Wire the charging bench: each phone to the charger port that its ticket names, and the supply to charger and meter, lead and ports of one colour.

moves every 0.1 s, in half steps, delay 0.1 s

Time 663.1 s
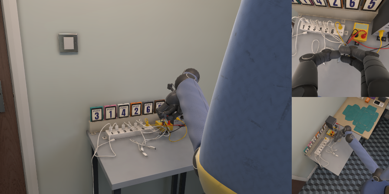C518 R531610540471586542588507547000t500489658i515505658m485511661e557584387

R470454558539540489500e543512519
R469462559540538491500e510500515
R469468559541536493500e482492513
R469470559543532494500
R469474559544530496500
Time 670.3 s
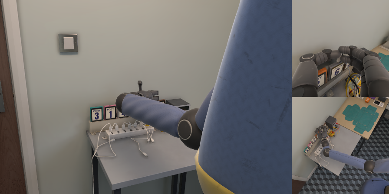C518 R513600586529519594595488472000t500489658i515504658m485511661e544570412

R500500500
R499500498500502500500
R499500498500504500500
R498500497500504500500
R499500496
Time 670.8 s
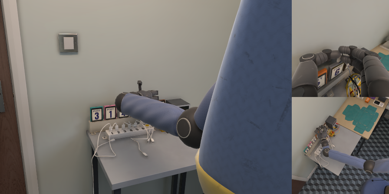C518 R512600587531519593595488471000t500489658i515504658m485511661e542568413

R501500494500498500500
hold
hold
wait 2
R499500498
hold
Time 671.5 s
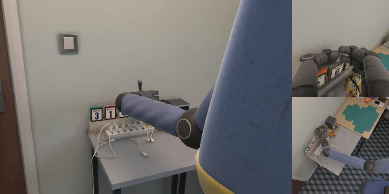C518 R513600586530519594595488472000t500489658i515504658m485511661e543569412

R499500498
R499500498
hold
R499500498
hold
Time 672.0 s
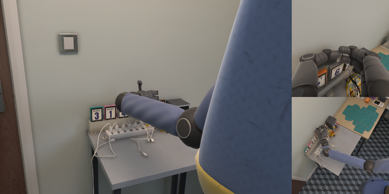C518 R512600587530519594595488472000t500489658i515504658m485511661e543569413

hold
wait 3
R500502497
R502504496
R502506496
hold
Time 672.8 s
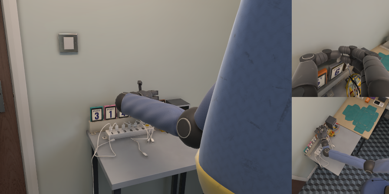C518 R513600587530519594595489472000t500489658i515504658m485511661e543569413

R500508497
hold
hold
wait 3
R502508496
R501512494
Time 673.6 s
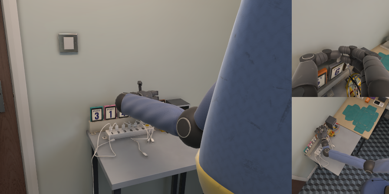C518 R513600587530519594595489472000t500489658i515504658m485511661e543569413

R501516494
R500514497
R500518497
hold
R502520496
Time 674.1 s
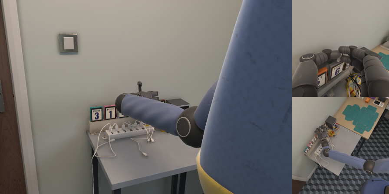C518 R512601587530518594595489472000t500490658i515504658m485511661e543568413

R502522496
hold
hold
R502524496
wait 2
R502514496
R502504496
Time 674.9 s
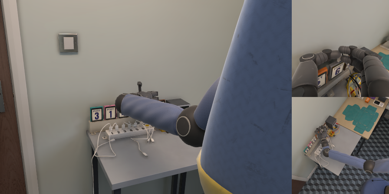C518 R512601587530518594595489472000t500490658i515504658m485511661e542568414

R502502496t500505496i500500499m500492495
Rt500496499i500509501m500502497
Rt500489502i500515502m500508499
Rt500488502i500516502m500509499
Rt500489502i500510501m500508500
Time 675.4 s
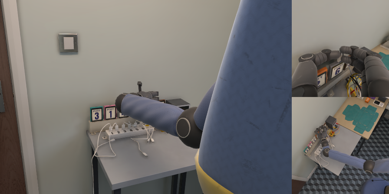C518 R513602587530519593595488472008t500484658i515514659m485515660e543569413

Rt500496500i500504501m500506500
Rt500500499
hold
R500496497t500501500m500501501
hold
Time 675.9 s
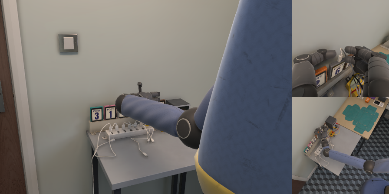C518 R513602586530519594595488472021t500478658i515520660m485522660e543569412

Rm500500501
Rm500499500
Rm500501500
R500496493t500502499i500498499m500498499
R498496487t500501500i500499500m500498500
R493494473t500502499i500498499m500498499
R489494461497498500500t500500501i500501500m500499500
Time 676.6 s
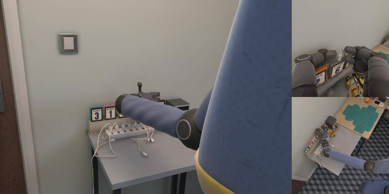C518 R512602584530519594595489472018t500479658i515519660m485520660e543570410

R490494455490482500500e527538444
R497494458484464502500i500501500e569558431
R504492460481454501500
R504492460478450501500
R501494457469446498500
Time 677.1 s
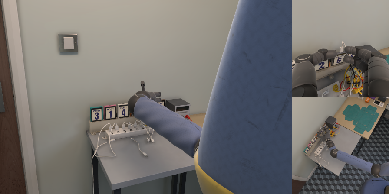C518 R510601574502533594599487502018t500479659i515520660m485520660e559583394

R500496456461444493500
R502494452454446491500
R508498450444464491500e527496537
R510500449437482488500e501482560
R509502447431494490500e486472581
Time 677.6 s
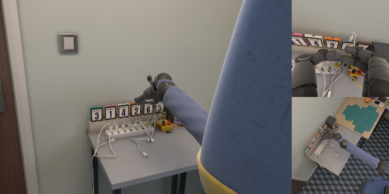C518 R510603559476574563590493542018t500479659i515520660m485520660e571585397

R513506442424504493500
R520512439420510495500
R523518432423502496500
R524528427430492495500
R523540422447488491500
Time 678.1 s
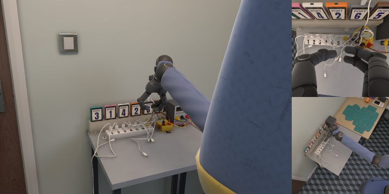C518 R515609543480597513591513539018t500479659i515520660m485520660e567578414

R522550423467488484500
R520560434484500477500
R514564451496512473500
R510564469501514477500
R504554485502510486500
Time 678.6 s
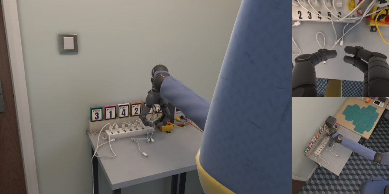C518 R519625529498600500593502536018t500479659i515520660m485520660e579581415

R499536496
R498522497500502500500
hold
hold
hold
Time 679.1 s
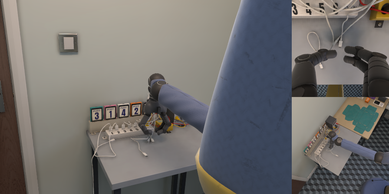C518 R519631528500600500594500533018t500479659i515520660m485520660e580581414

hold
hold
R511510487500476500500t500495499i500505500m500505500
R519524479500452500500
R514536485500446500500
R500536500501452502500t500498500
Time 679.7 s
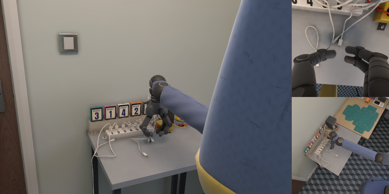C518 R522634526500600500585500553026t500475658i515524660m485524660e580583410

R491534509501464502500
R491530509500476500500
R496518508500488500500
R500510507
R503502510
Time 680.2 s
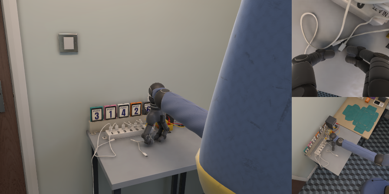C518 R521643529500600499570500572028t500474658i515525660m485525660e577582411

R503498515
R508496519502496499500
R512496521502492499500
R518496522501486502500
R519496523501482502500
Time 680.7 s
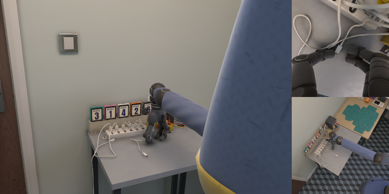C518 R523643534500600500567500574028t500474658i515525660m485525660e577580414

R521496522500482500500
R518496519500484500500
R514496512500490500500
R506496505
hold
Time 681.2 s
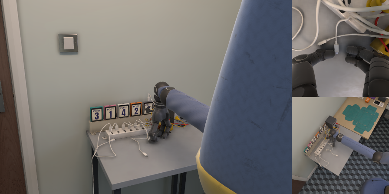C518 R527643539500600500556500583028t500474658i515525660m485525660e577579417

hold
hold
hold
hold
R494496495502506499500t500505500i500495500m500495500
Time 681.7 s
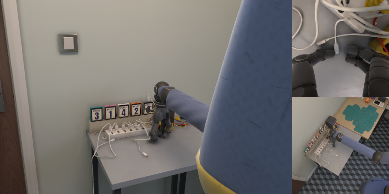C518 R527643539500600500557500582028t500474658i515525660m485525660e577579417

R484494492503512500500
R478494496503510500500
R473496504500504500500t500502499i500499499m500499499
R473496510t500501500i500499500m500499500
R475496510t500501499i500497499m500497499
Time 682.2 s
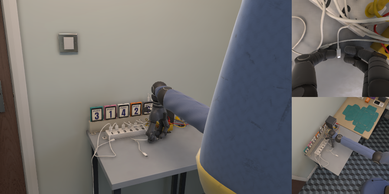C518 R522643539500600500561500579019t500479658i515520659m485520659e574578419

R486498505t500500501i500499501m500499501
R496496498t500503499i500498500m500498500
Rt500499501i500501501m500501501
hold
hold
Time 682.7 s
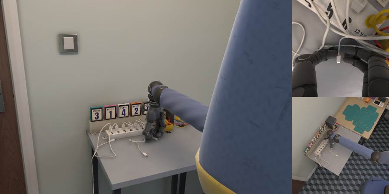C518 R520643540500600500561500579016t500480658i515519660m485519660e574577420

hold
hold
hold
hold
R500494493
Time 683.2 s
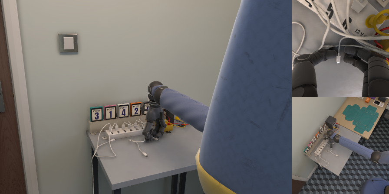C518 R520643540500600500561500579018t500479659i515519660m485519660e574577420

R499494491500498500500
R499496491
R499498496500498500500
R500498497
hold
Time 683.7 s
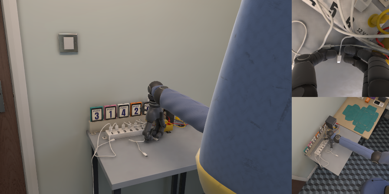C518 R520643539500600500560500580018t500479659i515519660m485519660e574577419

hold
hold
R500498497
R500502497
R500504497
R500506497
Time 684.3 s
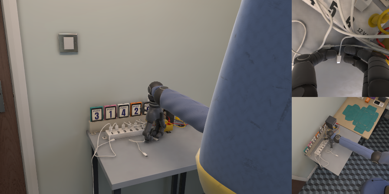C518 R520643539500600500560500580018t500479659i515519660m485519660e574577419

Rt500505500i500495500m500495500
R500506497
hold
R499506496t500503501i500497501m500496501
Rt500498501i500501501m500501501
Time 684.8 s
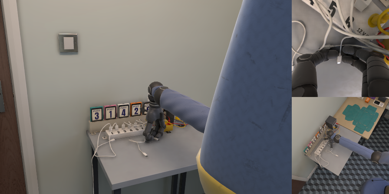C518 R520644539500600500560500580009t500483658i515514659m485515659e574577419

Rt500502498i500498499m500498499
Rt500506497i500494498m500494498
Rt500508496i500492497m500493497
Ri500494498
Rt500506497i500495498m500493498
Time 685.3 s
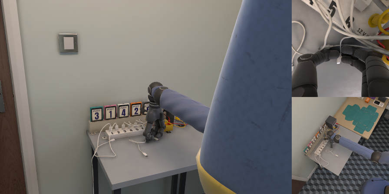C518 R520644539500600500560500580002t500487656i515509658m485513658e574577419

hold
R499504496t500506498
R499506496m500492498
Rt500506497
hold
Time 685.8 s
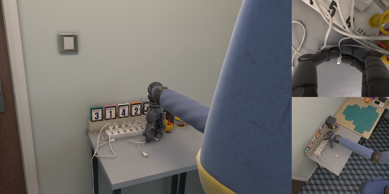C518 R520644539500600500560499580001t500487656i515509658m485513658e574577420

hold
hold
hold
R501502494
R504496492500502500500
R514484488500504500500
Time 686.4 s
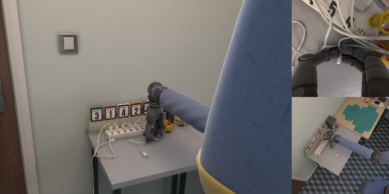C518 R520644539500600500560499580001t500487656i515508657m485513658e574577419

R523472484501508502500
R532456482504510502500t500505499i500497500m500493498
R534444486506514501500t500506498i500497500
R534434496508518501500m500493497
R532432507512520504500t500507496i500496498m500491496
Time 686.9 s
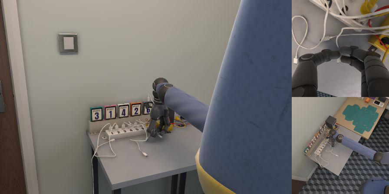C518 R526634536500600504567498574000t500489657i515507658m485511660e581581414

R528430515520522503500t500508496i500496498
R523434523525524504500
R519438530532522507500
R516442536537520511500t500507496i500497499
R513446540544522513500t500508495i500496498m500490495
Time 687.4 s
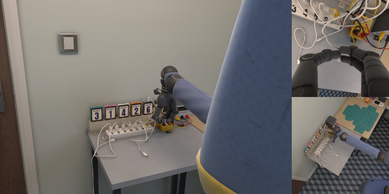C518 R533616544496596529582486556000t500490658i515505658m485511661e592584411

R511450543548522515500
R509454547550520516500i500496498
R507458551550518518500e524512468
R502462555550516518500e510512466
R499468557550512518500
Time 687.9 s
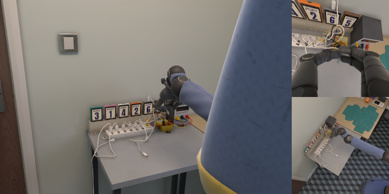C518 R535605557492577563592481535000t500490658i515505658m485511661e600587404

R496474560549510517500
R495478562549506517500
R494480563546504516500
R491484563540502515500e493496507
R489488564534502513500e489490525
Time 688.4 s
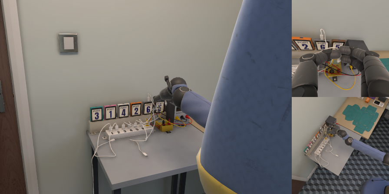C518 R534598574488545589596484521000t500490658i515505658m485511661e597588400

R488492563528502512500e484488536
R486496559523502511500
R487500554520502508500
R486504542515500504500
R488504531511500502500
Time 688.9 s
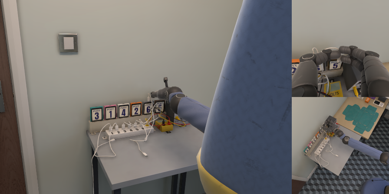C518 R531597591487524596598489516000t500490658i515505658m485511661e592585409

R491504519508500501500t500507496i500497499m500491496
R494502509t500504498i500499500m500493497
Rt500503498i500500501m500494497
hold
Rm500494497
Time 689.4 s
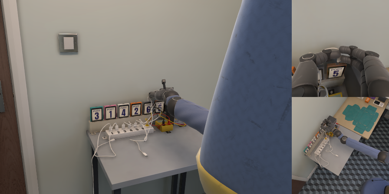C518 R529598595487519597598489516000t500489658i515505659m485511661e590584411

Rt500504498
hold
hold
R499490498498510501500
R497486500497520502500
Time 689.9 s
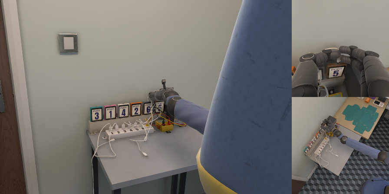C518 R529598595489520597598489514000t500489658i515505659m485511661e588584411

R494486499494530502500m500493497
R496490498493536500500t500505497i500498499m500492496
R493494497491538501500t500506497e399462530
R496496498491538501500t500507496i500497498m500491495
R499500498491536501500t500508495i500496498m500490495
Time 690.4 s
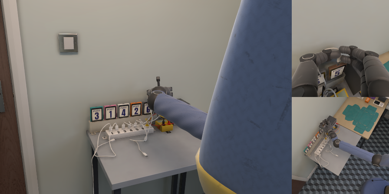C518 R529597595516526595599491486000t500490658i515505659m485511661e567577415

R498504497493530500500t500509494i500495497m500489494
R498500497496518501500
hold
R502496499499504498500
hold
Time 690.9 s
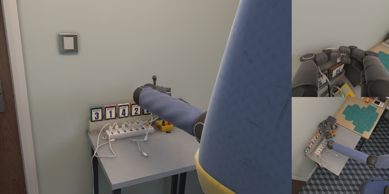C518 R530599595528529591596491474000t500490658i515504659m485511661e557572418

hold
hold
R502498499500498500500
R502498499500492503500
R504498499498490504500
R506498498498490501500
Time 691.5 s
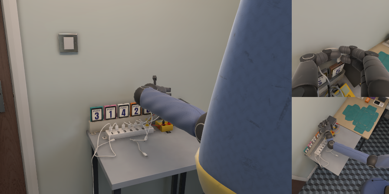C518 R529599595524531592597492477000t500490658i515504659m485511661e560574417

R503498498500494500500
hold
hold
hold
hold
R501496494
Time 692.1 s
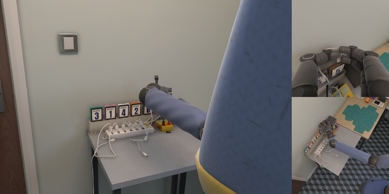C518 R530599595520531593598493481000t500490658i515504659m485511661e561575416

R501494494
hold
R499496496
R498500494
R499502496
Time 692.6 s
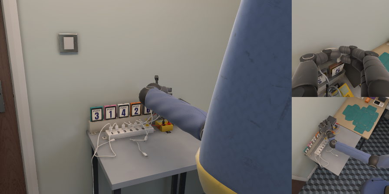C518 R530599595520531593598493481000t500490658i515504659m485511661e561576415

hold
R500500497
hold
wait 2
R502500499497496500500
R503504500492492506500
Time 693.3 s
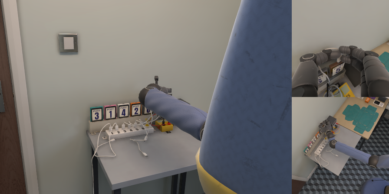C518 R529600594520532593598493481000t500490658i515504659m485511661e562576415

R506506501490492507500
R503506498
R500508497
R498510497
hold
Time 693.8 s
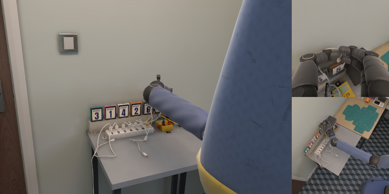C518 R530600595515537592599496485000t500490658i515504659m485511661e563576415

R499510496
hold
hold
R499514496
R499518496
R501520494
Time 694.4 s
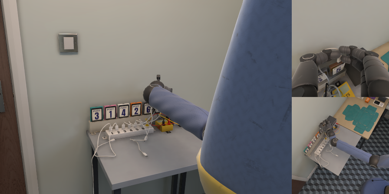C518 R530600595515537592599496485000t500490658i515504659m485511661e563576415

R501522494
hold
R500524493
R500524493
hold
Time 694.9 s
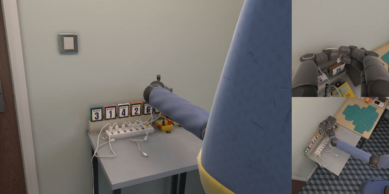C518 R530600596515537592599497485000t500490658i515504659m485511661e563576416

hold
R500524493
hold
hold
hold
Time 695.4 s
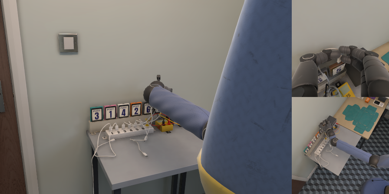C518 R530600596515537592599497485000t500490658i515504659m485511661e563576416

R500520490
R499512488
R498508487505500497500
R496508483511500495500
R496508483511500495500
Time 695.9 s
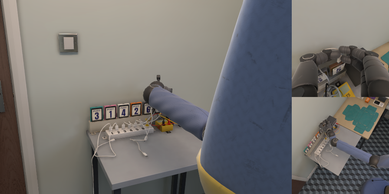C518 R530600595515534593599496485000t500490658i515504658m485511661e563577414

R498506487
hold
hold
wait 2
R499510491
R499514491
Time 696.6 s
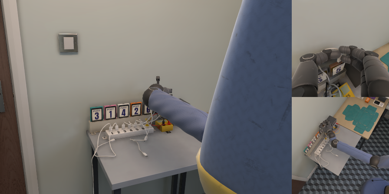C518 R530600594516532594599496485000t500490658i515504658m485511662e564577413

R499520491
R500522493
R500524493
hold
R500526493
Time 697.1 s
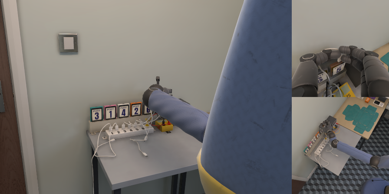C518 R529600594515531594599496485000t500490658i515504659m485512662e563577414

hold
hold
hold
hold
hold
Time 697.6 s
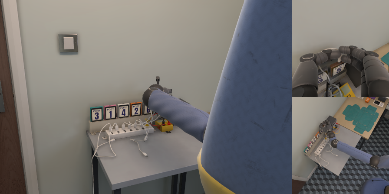C518 R529600594515532594599496485000t500490658i515504658m485512662e563577414

hold
hold
hold
hold
hold
hold
